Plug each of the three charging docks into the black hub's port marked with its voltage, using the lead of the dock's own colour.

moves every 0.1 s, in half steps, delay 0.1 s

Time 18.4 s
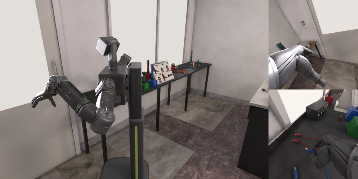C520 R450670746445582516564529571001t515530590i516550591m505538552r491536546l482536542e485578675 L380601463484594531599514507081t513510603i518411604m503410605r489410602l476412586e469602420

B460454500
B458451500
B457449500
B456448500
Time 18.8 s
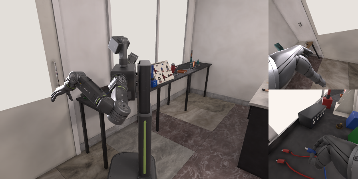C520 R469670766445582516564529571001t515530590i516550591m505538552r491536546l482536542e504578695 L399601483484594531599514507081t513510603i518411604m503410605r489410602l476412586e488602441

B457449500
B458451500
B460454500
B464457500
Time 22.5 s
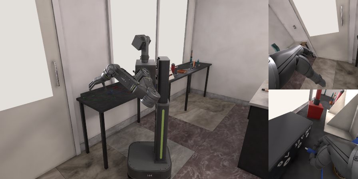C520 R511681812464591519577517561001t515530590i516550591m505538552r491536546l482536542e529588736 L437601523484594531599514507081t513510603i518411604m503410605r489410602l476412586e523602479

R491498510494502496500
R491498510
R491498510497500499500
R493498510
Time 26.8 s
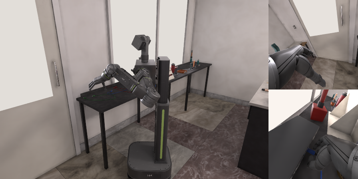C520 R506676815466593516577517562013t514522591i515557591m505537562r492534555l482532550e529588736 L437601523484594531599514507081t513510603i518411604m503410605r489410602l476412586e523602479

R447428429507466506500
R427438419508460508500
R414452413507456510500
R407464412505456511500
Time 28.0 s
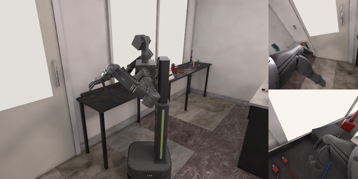C520 R463659776450586496516514598013t514522591i515557591m505537562r492534555l482532550e538575733 L437601523484594531599514507081t513510603i518411604m503410605r489410602l476412586e523602479

R446502462503478503500
R471500480
R489500490501494502500
hold
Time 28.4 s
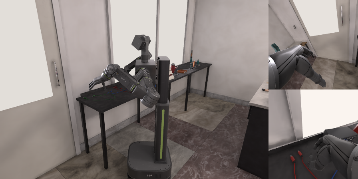C520 R455659770449586491504512599013t514522591i515557591m505537562r492534555l482532550e536578734 L437601523484594531599514507081t513510603i518411604m503410605r489410602l476412586e523602479

hold
hold
B502502500
B509510500
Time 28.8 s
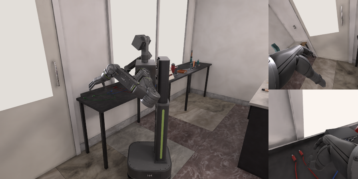C520 R454659770449586491503512599013t514522591i515557591m505537562r492534555l482532550e536578733 L437601523484594531599514507081t513510603i518411604m503410605r489410602l476412586e523602478

B519522500
B527531500
B530534500
B528530501
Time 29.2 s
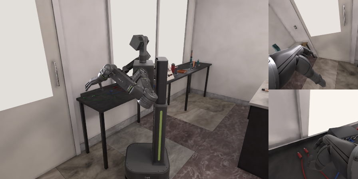C520 R445659760449586491503512599013t514522591i515557591m505537562r492534555l482532550e525577722 L427601513484594531599514507081t513510603i518411604m503410605r489410602l476412586e512602467

B520522501
hold
hold
hold
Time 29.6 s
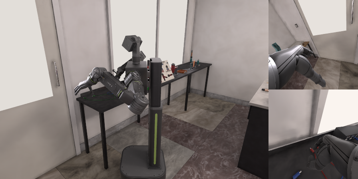C520 R437659752450586491503512599013t514522591i515557591m505537562r492534555l482532550e520577716 L419602505485594532599514507081t513510603i518411604m503410605r489410602l476412586e507602462

hold
hold
hold
hold
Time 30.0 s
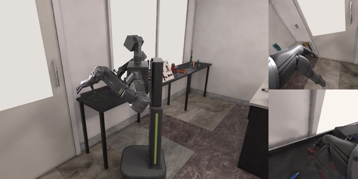C520 R437660753449586491503512599013t514522591i515557591m505537562r492534555l482532550e519578717 L420601506484594531599514508081t513510603i518411604m503410605r489410602l476412586e507602462

hold
hold
hold
hold
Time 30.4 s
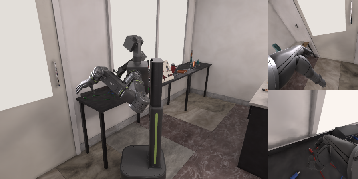C520 R438660753449586491503512599013t514522591i515557591m505537562r492534555l482532550e519578717 L420601506484594531599514507081t513510603i518411604m503410605r489410602l476412586e507602462

R489498485501494502500
R476498471503488501500
R453502448503476503500
R435504432506466504500
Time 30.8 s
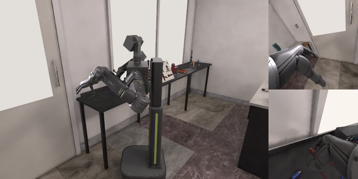C520 R435659750449585489499512599013t514522591i515557591m505537562r492534555l482532550e518579717 L420601506484594531599514507081t513510603i518411604m503410605r489410602l476412586e507602462

R419508420506460504500
R412510414506456504500
R408516416507454506500
R409520418507454506500
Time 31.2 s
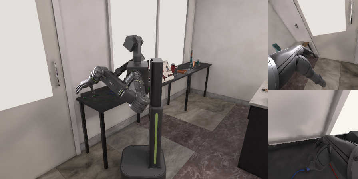C520 R422661737451585481476508597013t514522591i515557591m505537562r492534555l482532550e512584719 L420601506484594531599514507081t513510603i518411604m503410605r489410602l476412586e507602462

R408524420507454506500
R407530423506456504500
R406536426506456504500
R409542428504458505500
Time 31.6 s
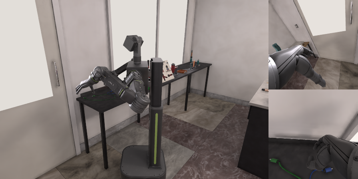C520 R406666723456585472451504587013t514522591i515557591m505537562r492534555l482532550e502594720 L420601506484594531599514507081t513510603i518411604m503410605r489410602l476412586e507602462

R419546435504464505500
R433546447504472505500
R453540462502482504500
R471530478501490502500
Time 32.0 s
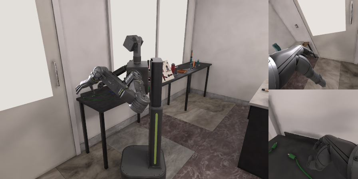C520 R393673712460585465435501576013t514522591i515557591m505537562r492534555l482532550e492603718 L420601506484594531599514507081t513510603i518411604m503410605r489410602l476412586e507602462

R486518489
hold
hold
hold
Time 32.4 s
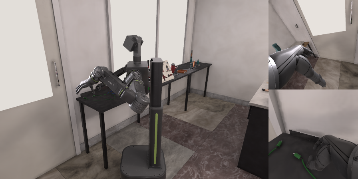C520 R390677710461585464432500574013t514522591i515557591m505537562r492534555l482532550e490606717 L420601506484594531599514507081t513510603i518411604m503410605r489410602l476412586e507602462

R498502495
R491506489500498500500
R481514478
R473522468
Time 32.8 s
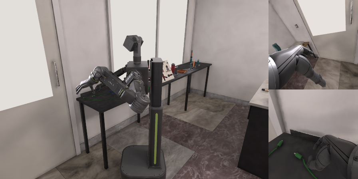C520 R389678709461585464432500573013t514522591i515557591m505537562r492534555l482532550e488607716 L420601506484594531599514507081t513510603i518411604m503410605r489410602l476412586e507602462

R468530462
R467534460
R474534466501500502500
R480532474
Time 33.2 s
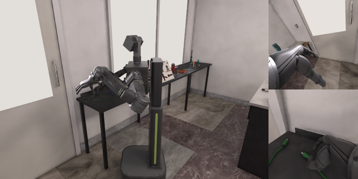C520 R383683702462585463432500573013t514522591i515557591m505537562r492534555l482532550e483613714 L420601506484594531599514507081t513510603i518411604m503410605r489410602l476412586e507602462

R489530485
R494526492
R500520496
R502514499
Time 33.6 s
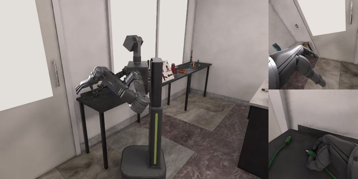C520 R382688700461585464431500573013t514522591i515557591m505537562r492534555l482532550e480617712 L420601506484594531599514507081t513510603i518411604m503410605r489410602l476412586e507602462

hold
hold
hold
Rt500503500i500498500
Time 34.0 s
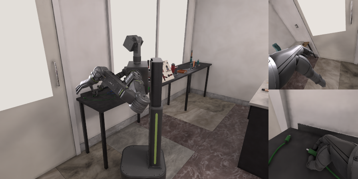C520 R382689700461585464431500573013t514522591i515557591m505537562r492534555l482532550e480617711 L420601506484594531599514507081t513510603i518411604m503410605r489410602l476412586e507602462

Rt500503499i500498499
Rt501509497i501492497m500500498r500500498l500501498
Rt500501500i500499500m500500501r500500501l501500500
Rt501506498i501493498m500500499r500500499l501500499
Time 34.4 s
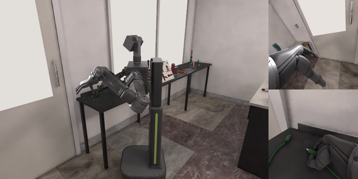C520 R382689700461585464432500573004t515528589i515552590m505537561r492534554l482533549e480617711 L420601506484594531599514507081t513510603i518411604m503410605r489410602l476412586e507602462

Rt500497501i500502502m500500501r500500501l500500501
Rt500499500i500498500
Rt500505498i501494498m500500499r500500498l500500499
Rt501511495i502489494m500500497l501500498
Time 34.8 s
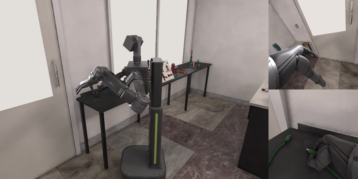C520 R382689700461585464432500573004t515527589i515551590m505537561r492534555l482533550e480617711 L420601506484594531599514507081t513510603i518411604m503410605r489410602l476412586e507602462

Rt501512495i502489495
Rt501512495i502489495m500500497r500500498l501500498
Rt501510496i502490496m500500497r500500498l501500498
Rt501507497i501493497r500500498
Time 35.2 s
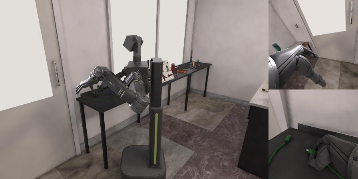C520 R382689700461585464432500573001t514529589i515549591m506537557r492534552l483533547e480617711 L420601506484594531599514507081t513510603i518411604m503410605r489410602l476412586e507602462

Rm500500497r500500498l500500498
Rr500500498l500500498
Rm500500498r500500498
hold
Rm500501498r500501498l500501499
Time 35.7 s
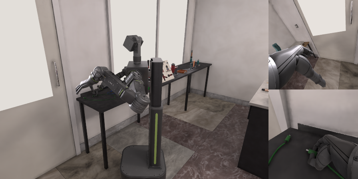C520 R382689700461585464432500573002t514529589i515549591m506537553r492534548l482533544e480617711 L420601506484594531599514507081t513510603i518411604m503410605r489410602l476412586e507602462

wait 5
R503492501
R503482503499500498500
R511464510500504496500
R522448521499508494500
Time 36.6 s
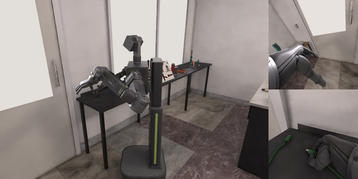C520 R382688701461585464432500573002t514529590i515549591m506538553r492534548l482534544e481615712 L420601506484594531599514507081t513510603i518411604m503410605r489410602l476412586e507602462

R542438541497516488500
R560432557495524483500t502509496i502491495r499501499l500501499
R573436573493530479500t502511495i502489494
R583442579492534477500t502513494i503487493
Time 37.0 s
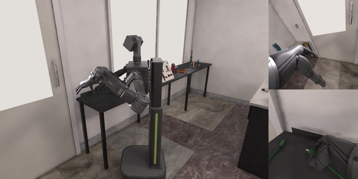C520 R389678708464587466440506580002t515529590i515549591m506538553r492535547l482534543e488606717 L420601506484594531599514507081t513510603i518411604m503410605r489410602l476412586e507602462

R590452585490536478500t502515492i503486491r500501500
R595460587492540482500t502516491i503484489
R600470587494542485500t503518489i504482487
R602478588498542490500t503519488
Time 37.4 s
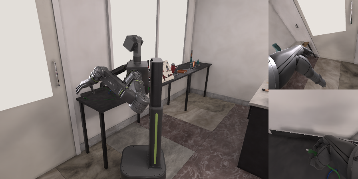C520 R403670722467589469459516590002t515529590i516549591m506538553r491536547l482535543e498596719 L420601506484594531599514507081t513510603i518411604m503410605r489410602l476412586e507602462

R605486589501544493500
R606492587503544497500
R605496585506546499500e556460497
R606498582507546501500t503517490i504483488
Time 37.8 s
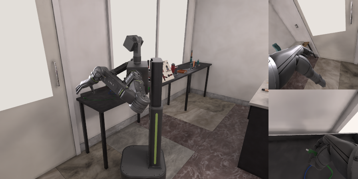C520 R420668737463590478484517597001t515529590i516549591m506538553r491536547l482535543e508588719 L420601506484594531599514507081t513510603i518411604m503410605r489410602l476412586e507602462

R608500581507546501500t502516491i503484489r500501499
R610502581506546499500t502514492i503485490
R611502578508546499500t502515491
R610502576508546499500t502513493i503486491
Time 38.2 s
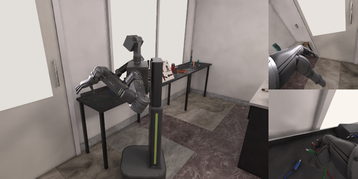C520 R438668751459591492510513599002t515529590i516549591m506538553r492537547l482535543e515583718 L420601506484594531599514507081t513510603i518411604m503410605r489410602l476412586e507602462

R608504577509544500500t501509496i501490494
R609506579509544500500t501508496
R607512580507544501500
R607514580509546500500t501510496i502490494
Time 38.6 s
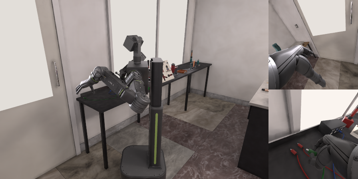C520 R456669765458591507535509593002t515529590i515549591m506538553r492537547l482535543e519579717 L420601506484594531599514507081t513510603i518411604m503410605r489410602l476412586e507602462

R605518580509546500500t502512494i503488492
R604522581509546500500t502514493i503486491
R599526581511546500500t502516491i503485489
R595528581511544500500t503517490i504483488
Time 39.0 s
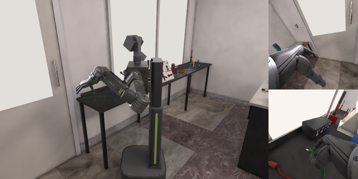C520 R474673779461590522558505581002t515529590i515549591m506538553r492537547l482535543e519581717 L420601506484594531599514507081t513510603i518411604m503410605r489410602l476412586e507602462

R584528577511540500500t503519488i504482486
R571528567509534500500
R552526554506528499500
R534522542504520498500
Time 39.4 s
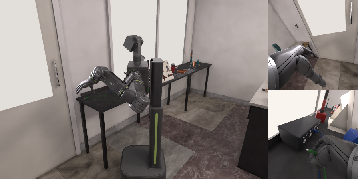C520 R487678792467588535575502567001t515529590i515549591m506538553r492537547l482535543e514587719 L420601506484594531599514507081t513510603i518411604m503410605r489410602l476412586e507602462

R519518529504512498500
R507514516
R503508507502504499500t503517490i504483488
Rt502513493i503487491
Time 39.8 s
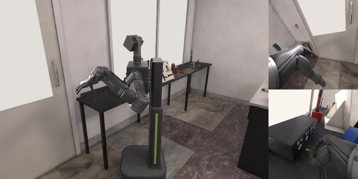C520 R491681797470588538579500561001t515529590i515549591m506538553r492537547l482535543e510591719 L420601506484594531599514507081t513510603i518411604m503410605r489410602l476412586e507602462

Rt501508496i502491494m500500499
hold
hold
hold
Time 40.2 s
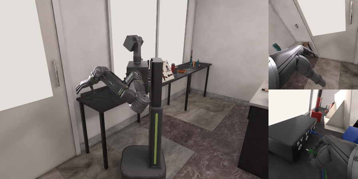C520 R491681798471588539580500560002t515529590i515549591m506538552r492537547l482535543e510591719 L420601506484594531599514507081t513510603i518411604m503410605r489410602l476412586e507602462

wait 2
R500498500
R497498503497498499500
R494496507497496497500
R492496508494496496500
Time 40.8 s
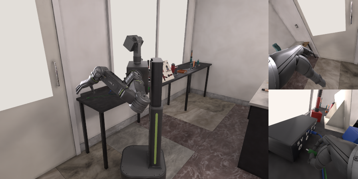C520 R491681798471588538579500561002t515529590i515549591m506538552r492537547l482535543e510591719 L420601506484594531599514507081t513510603i518411604m503410605r489410602l476412586e507602462

R491496510494496496500
R491496510
R491496510497498497500
R491496510
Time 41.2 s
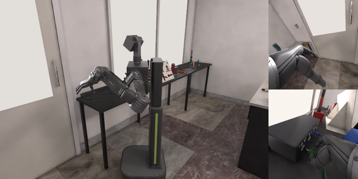C520 R489681800472590534578500562002t515529590i515549591m506538552r492537547l482535543e508593720 L420601506484594531599514507081t513510603i518411604m503410605r489410602l476412586e507602462

R491498510
R491498510
R491498510
R491498510t501509496i502490494m500500501
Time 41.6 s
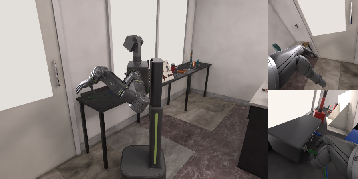C520 R488680802473590534578500563002t515529590i515549591m506538552r492537547l482535543e507594720 L420601506484594531599514507081t513510603i518411604m503410605r489410602l476412586e507602462

R489498509t501510495i502489493
R487498510t502512494i503487492
R485498511t503514493i503485490
R485500511t504516491i502483488
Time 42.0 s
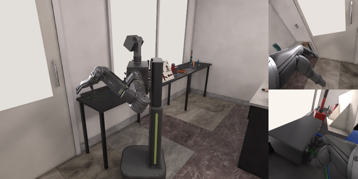C520 R487680803473590534578500562002t513529590i516549591m506538553r492537547l482535543e505596720 L421601506484594531599514507081t513510603i518411604m503410605r489410602l476412586e507602462

R487500510t505518490i504482487
Rt505519489i504481486
hold
hold
